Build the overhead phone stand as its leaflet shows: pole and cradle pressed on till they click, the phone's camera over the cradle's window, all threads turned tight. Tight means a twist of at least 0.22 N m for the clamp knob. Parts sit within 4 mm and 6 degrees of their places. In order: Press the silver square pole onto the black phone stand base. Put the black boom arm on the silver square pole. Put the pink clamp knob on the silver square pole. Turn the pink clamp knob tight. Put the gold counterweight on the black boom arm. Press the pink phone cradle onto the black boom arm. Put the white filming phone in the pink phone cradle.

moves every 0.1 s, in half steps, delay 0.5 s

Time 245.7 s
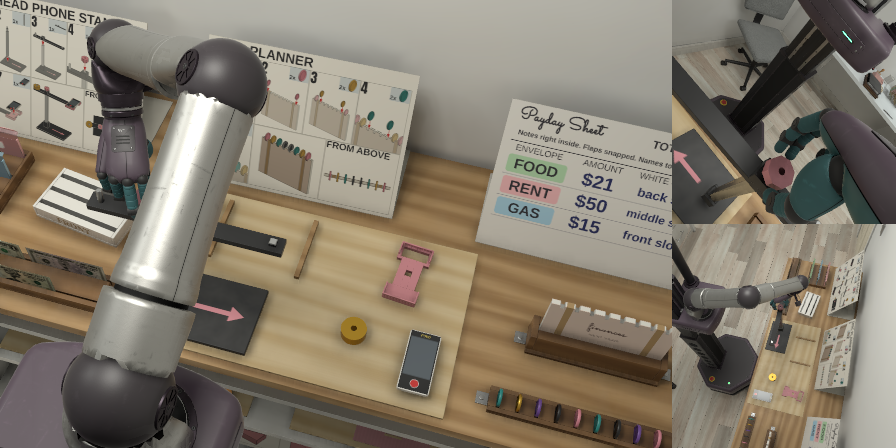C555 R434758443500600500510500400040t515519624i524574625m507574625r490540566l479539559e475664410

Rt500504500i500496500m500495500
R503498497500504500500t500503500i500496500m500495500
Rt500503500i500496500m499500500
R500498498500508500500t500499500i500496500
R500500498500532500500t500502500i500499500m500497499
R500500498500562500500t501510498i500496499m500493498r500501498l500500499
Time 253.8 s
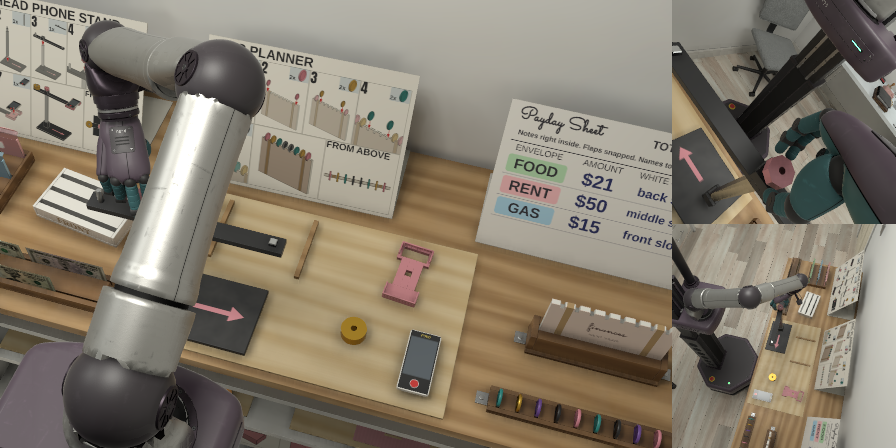C555 R434758443500600500518500402040t515519624i523574625m506575626r490541566l478539559e474665410

Ri500495500m500499500
R502498499500508500500t500501500i500499500m500498499
R502498499500532500500t501508499i500497499m500495498r500500499
R502500499500562500500t501515497i499493498m500491497r500500497l501500497
R502498499500598500500t502514497i499493498m500492497
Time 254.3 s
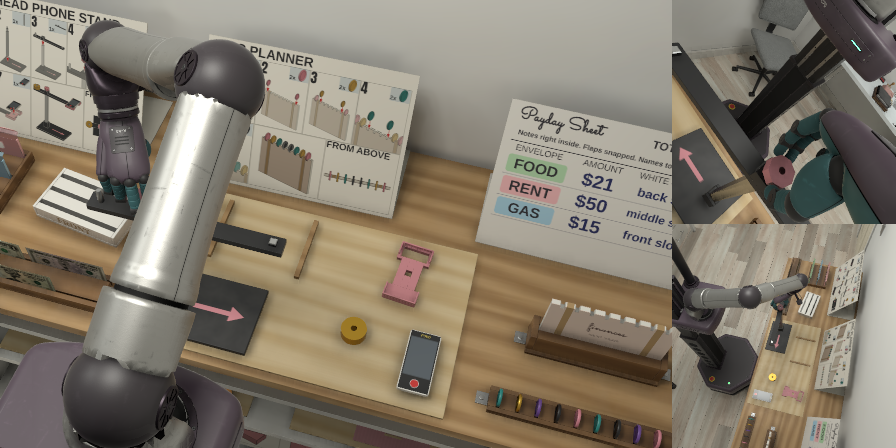C555 R434758443500600500517500401032t515523624i523570626m506570626r490541566l478539559e474665410

R503498497500622500500t502514496i499493498m500491497r500500497
R503498497500638500500t502515496i499492498m500490497r500500497l500500498
R503498497500646500500t502517495i499491497m499489496l500500498
R502498499500648502500t503518495r500500497l500501498
R502498499500648502500r500500497l501501498
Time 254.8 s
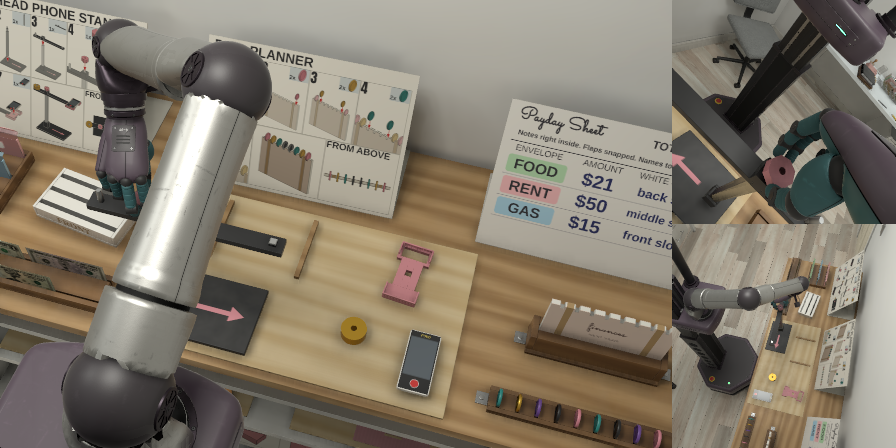C555 R434758443500600500495500400029t515525624i524568625m506569626r490541564l479540558e476665410

R502498499500648502500l500501498
R505498497500648500500r500501497l500501498
R505498497500650500500
R505498497500650500500
R505498497502648499500t501517495r499501499l500501499
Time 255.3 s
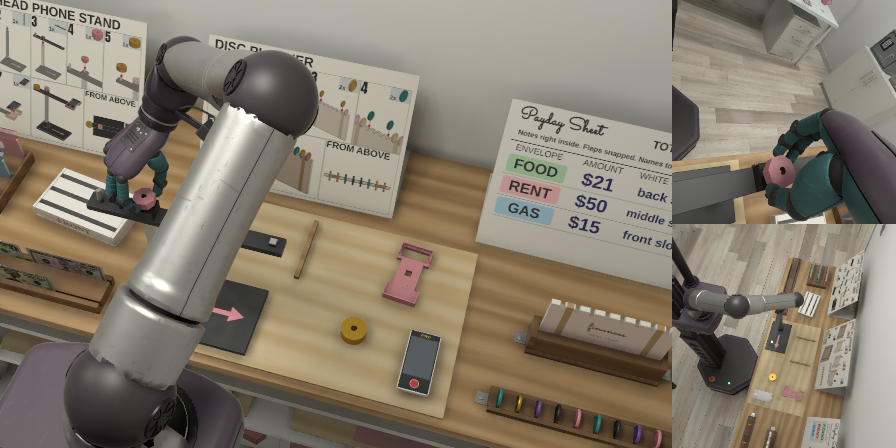C555 R433758443500600499415500447028t515525624i524568625m506568625r490541560l479540554e489658399

R505498497500648498500
R503498497500646498500e389436481
R503498497502646499500
R505496497502648499500e364462508
R505496497501648496500
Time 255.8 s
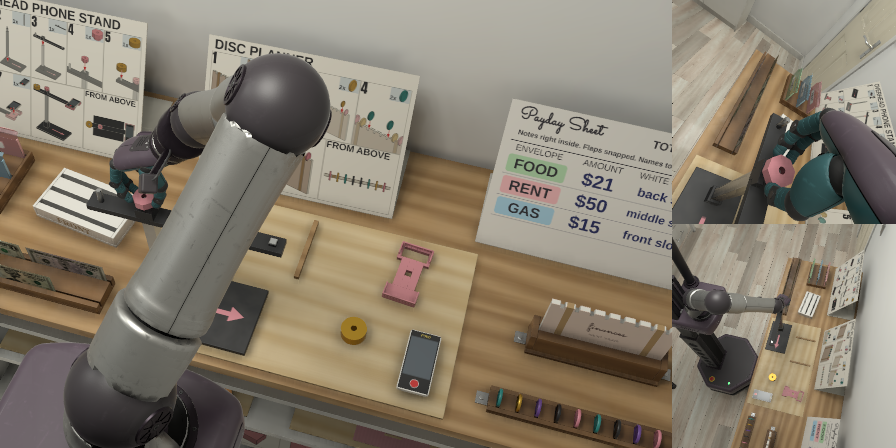C555 R433758443499600499412500547028t516525624i524568625m506568625r490542557l479541552e492644383

R505496495499648496500t502519495m500491497r500501500e399500535
R505496495499646496500
R504498493497646497500
R502498492497646497500
R499498494497646497500
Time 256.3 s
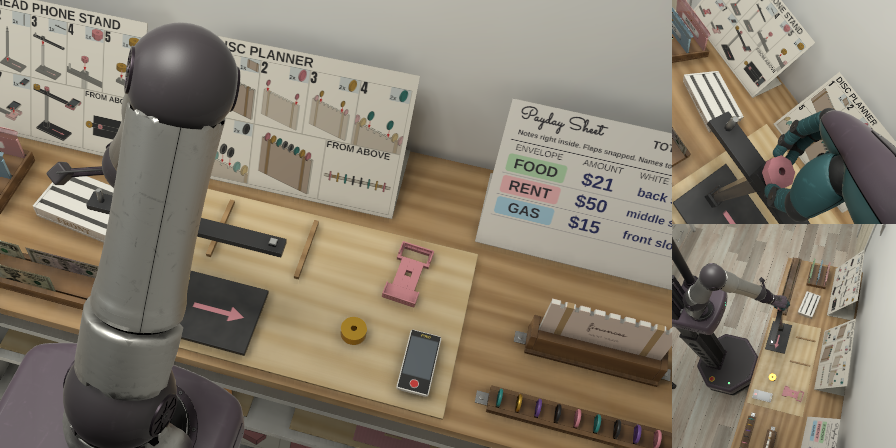C555 R433758443498600500496500600028t515524624i524567625m506567625r490542556l478542551e471632379

R499498494497646497500
R499498496498646500500
R499498496498644500500
R499498496498630500500t500520494i498493498m500493497
R500498498498608500500
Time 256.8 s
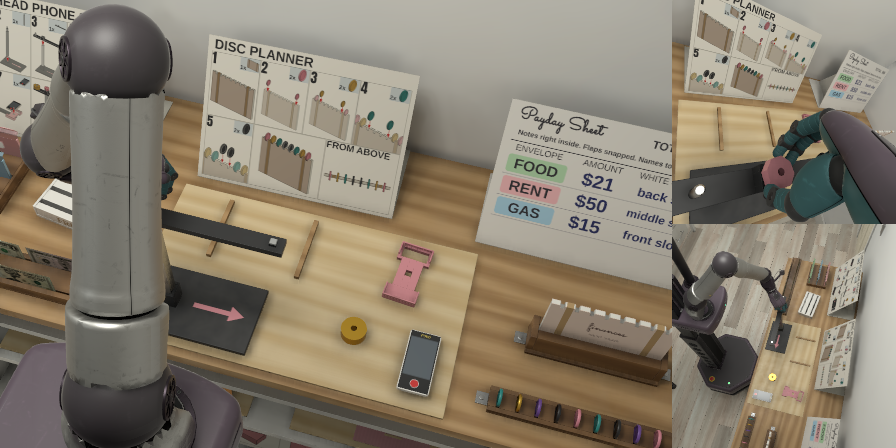C555 R434758443499600500584501554028t516524624i524566625m506567625r490543556l478542551e455636389

R500498498498572500500
hold
hold
hold
hold
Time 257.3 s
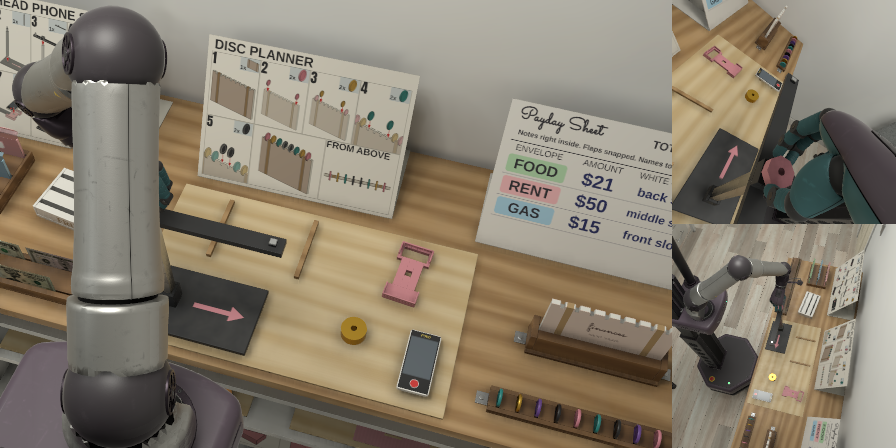C555 R434758443500600500591500459028t516524624i523567625m506567625r490543556l478542551e450647401

Rt500514497i499494499m500494498
R500496498500492500500t500505499i500498499m500498499
R500498498500466500500t500499500i500501500m500501500
R500498498501436502500t500497500i500503500m500503500
R500498498501402502500t499496500i500504500m500505500
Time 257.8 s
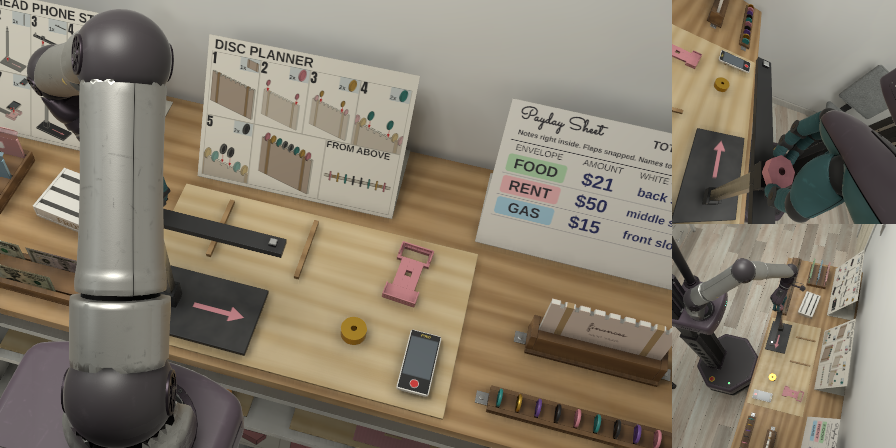C555 R434758443500600499579499438028t515525624i523567625m506568625r490543556l478542551e451650404

R500498498501376502500m500504500
R500498500502360500500
R500498500500354500500
R500498498500352500500i500501500m500501500r500498504l500500502e523444433
R499498498500352500500i500502500r500499503l501498505
R499498498502352500500m500501500r500499503l500498503
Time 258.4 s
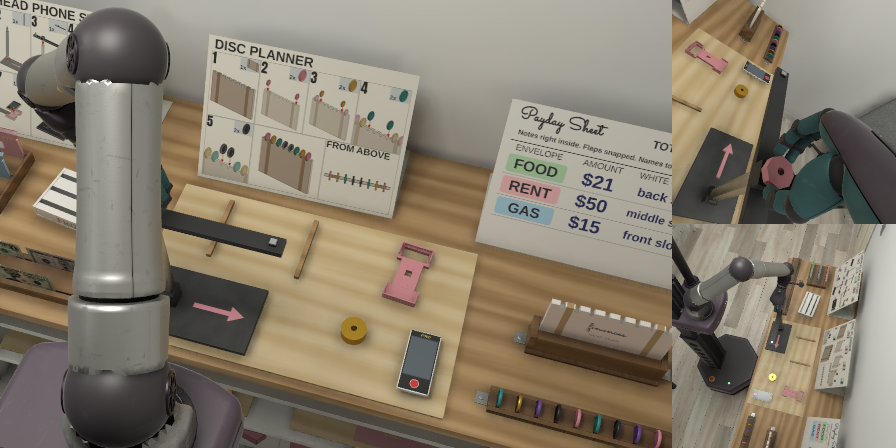C555 R434758443500600499593500463035t516521624i523570625m506571625r490543556l478542551e451647402

R499498496502352500500r500500502l500499502
R498498493500350502500l500500502
R499500489500350500500t499501500r500500502e585488455
R501500488500350500500t499502500r500500502e616510471
R503500488500352500500r500500502l501499501e642532483
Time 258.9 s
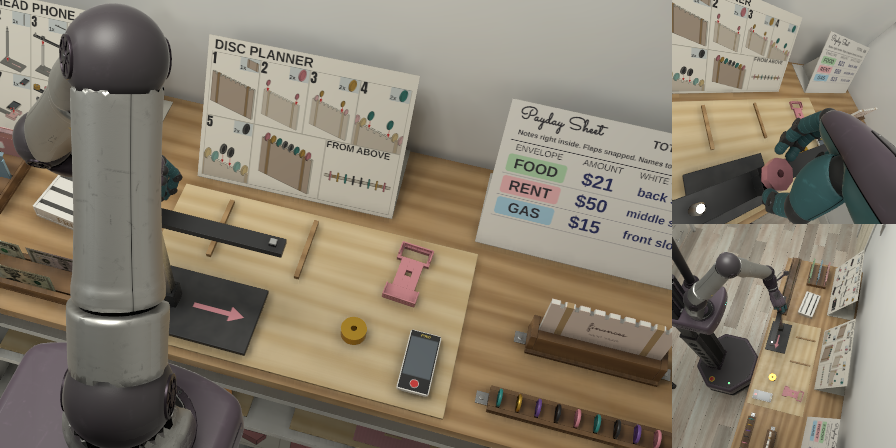C555 R434758444500600500582500558040t515519624i523573625m506573625r490541559l478542553e454637390

R504500491500352502500e647550495
R506498493500352502500r500500502l500500501e634564508
R505496495501352502500i500500501l500500501e610572523
R507498496501352502500r500500502l500500502
R507500496501352502500t500499500
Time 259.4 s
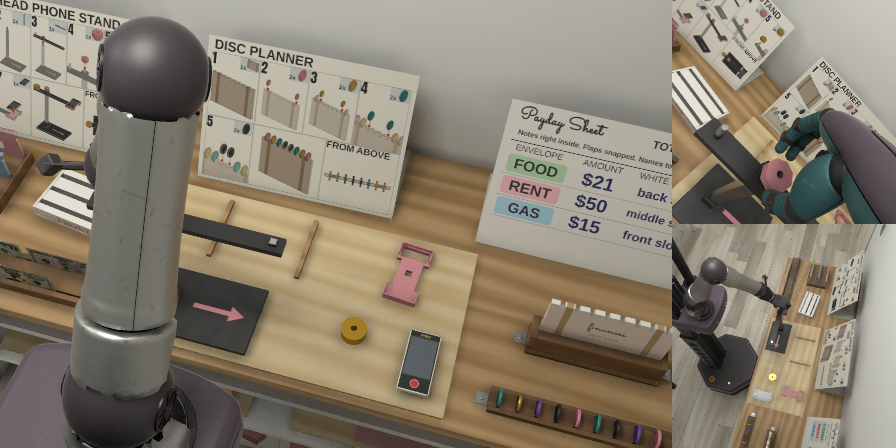C555 R433758444500600500492500600040t515519624i523574625m506574625r490541562l478540557e468632380

R507500498500352502500r500499501
R507500498500352500500r500499501e496578583
R505498497500352500500l501499500
R505498497500352500500
R502500499498352500500
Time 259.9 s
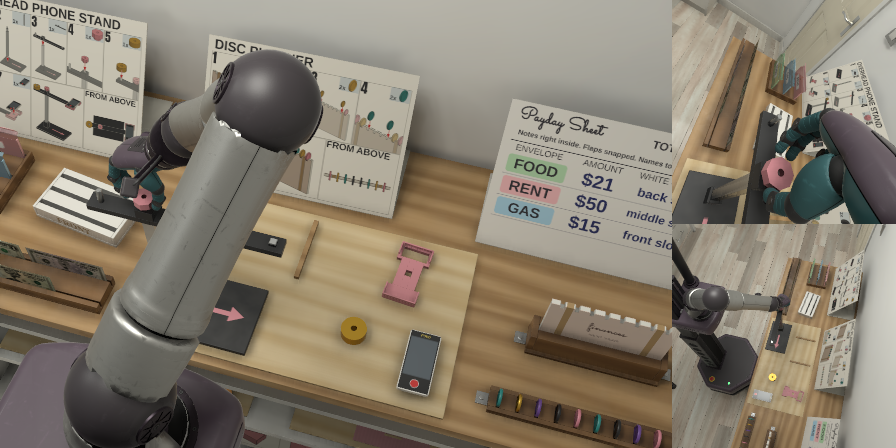C555 R433758443500600500410500543039t515520624i523574626m506574625r490541564l478540558e491643382

R502500499498352500500
R502500499498356500500
R502498499498370500500
R502498499499390498500
R502498499499426498500
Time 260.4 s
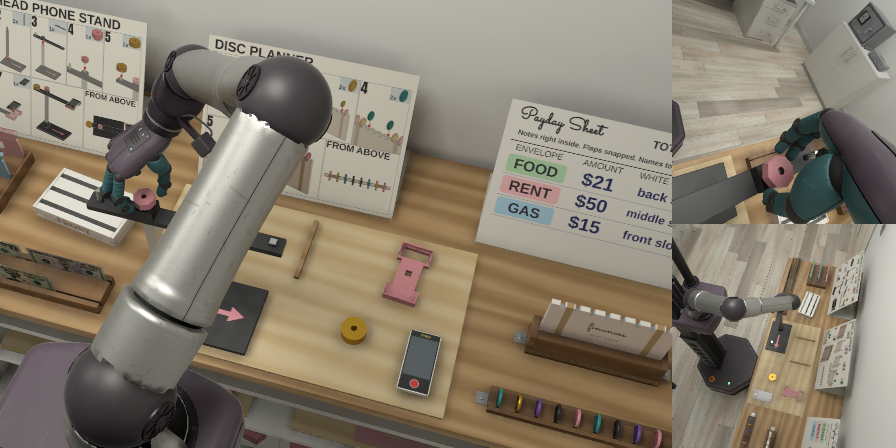C555 R433758443500600501417500445040t515519624i523574626m506574625r490540566l479539559e492658397

hold
R502496499500484500500
R502498499500494500500
hold
hold
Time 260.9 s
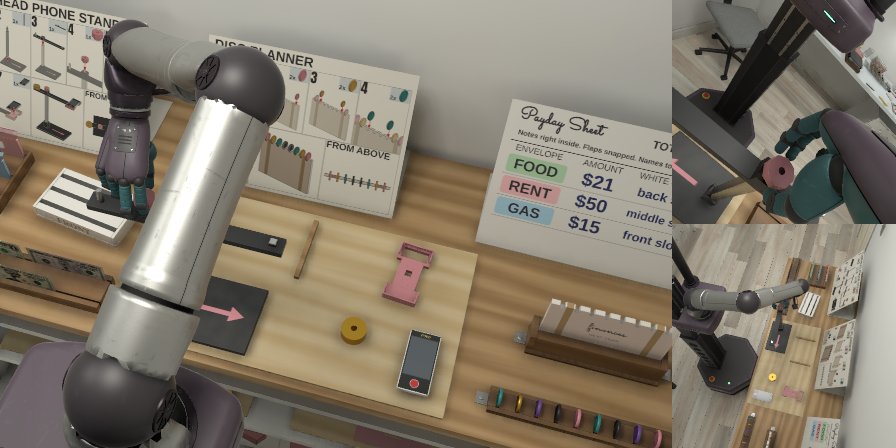C555 R434758443499600500497500400040t515519624i523574626m506574625r490540566l479539559e479666409

Rt500505500i500494500m500495500
R501498496500502500500
Rt500505500i500494500m500495500
Rt500504500i500493500m500495500
R500498498500502500500t500499500i500498499m501500500
